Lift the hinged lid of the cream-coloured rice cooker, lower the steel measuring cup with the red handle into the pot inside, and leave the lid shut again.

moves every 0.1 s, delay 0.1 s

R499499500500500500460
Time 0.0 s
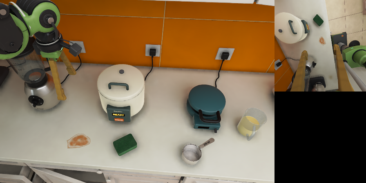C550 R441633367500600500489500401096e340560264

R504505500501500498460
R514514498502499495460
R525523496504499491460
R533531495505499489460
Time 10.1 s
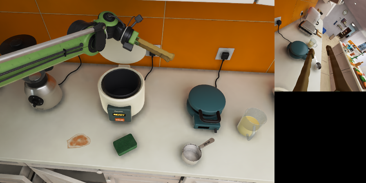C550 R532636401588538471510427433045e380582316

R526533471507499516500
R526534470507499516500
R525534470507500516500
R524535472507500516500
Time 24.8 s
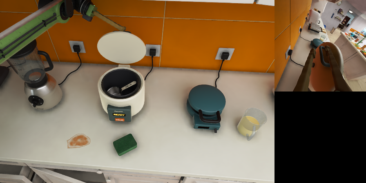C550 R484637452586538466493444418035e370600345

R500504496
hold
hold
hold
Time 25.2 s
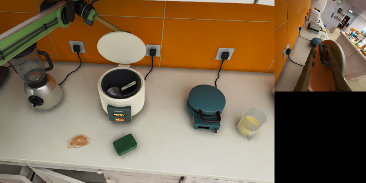C550 R484640450586538466492444418035e370599344

R498499500500500500466
hold
hold
hold
hold
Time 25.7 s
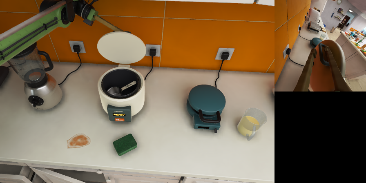C550 R484640450586539466492444418025e370599344

hold
hold
hold
hold
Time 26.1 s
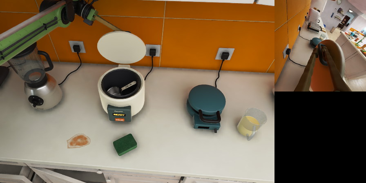C550 R484640450586538466492444418011e370599344

hold
R498500495502500500500
R497501482506500500500
R496503468509500500500
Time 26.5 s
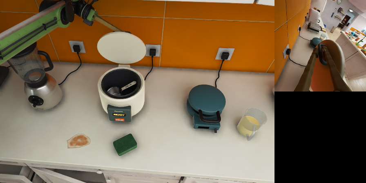C550 R484640448586539467492446416011e369598343

R495508458512500499500
R495514454514500499500
R494521453516500499500
R494527455516501499500
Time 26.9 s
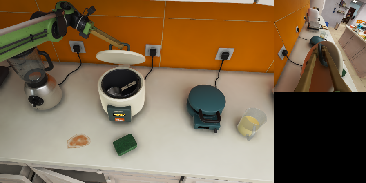C550 R483644429587543476493464407011e365583325

R494532460515501499500
R495536465515501500500
R495538470514501500500
R495535478512501500500
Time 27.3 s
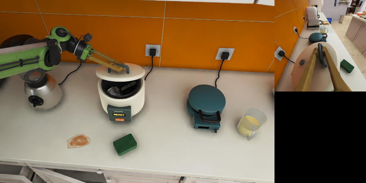C550 R481659412588546488492488401010e361573310

R496528485509501500500
R496522490506501500500
R496516494
R497513496
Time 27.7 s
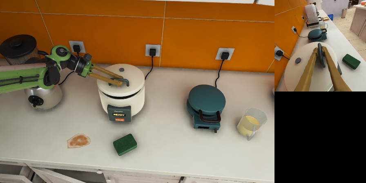C550 R481672406588547493492500400010e361572306

R497512497
R497512499
R497513499
R497514500
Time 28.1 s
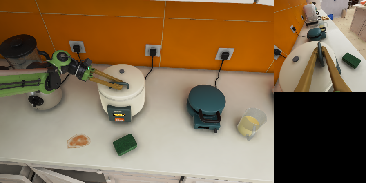C550 R481676405588546493492500400007e362573308

R497510501
hold
hold
R498505501
R498502501499500501530
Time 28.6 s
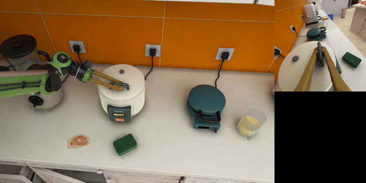C550 R480677405588546493492500400006e362573309

R498501501
hold
hold
R498501502500500501500
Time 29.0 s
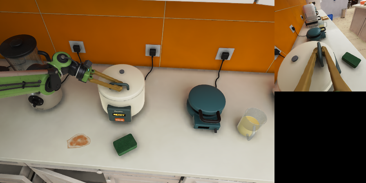C550 R480677404588546492491500400012e362573309

hold
hold
hold
R499501506
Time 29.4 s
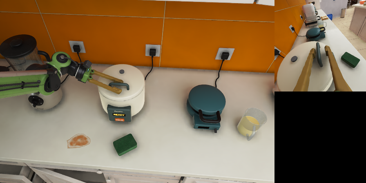C550 R480676403588546492491500400035e362573308

R499491506
R499479505500500500540
R498466500500500500540
R497461498500499500540
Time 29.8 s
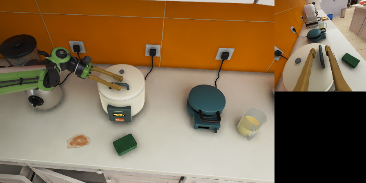C550 R480670405588547492491500400036e361572307

R493463491500500500540
R488467482500500499540
R484472476500500499540
R483477474500500499533
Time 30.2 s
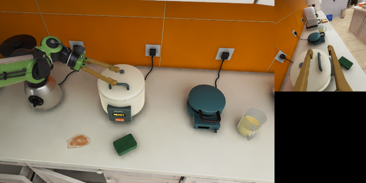C550 R477655399588547493491500400061e355567296

R485483479
R489488485
R494494493
hold
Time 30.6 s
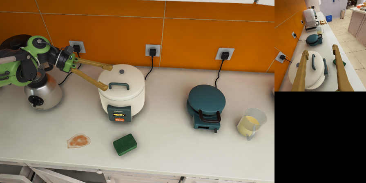C550 R472649391588547493492500400090e349563284

hold
hold
hold
hold
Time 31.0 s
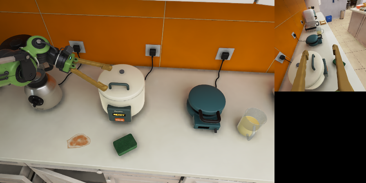C550 R471649391588547492491500400090e348563283

hold
hold
hold
hold
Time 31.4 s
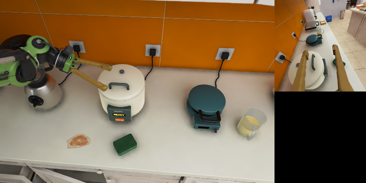C550 R471649391588547492491500400090e348563284

hold
hold
hold
hold
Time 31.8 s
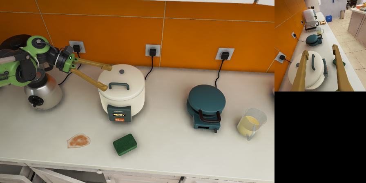C550 R471649391588547492491500400090e348563284

done
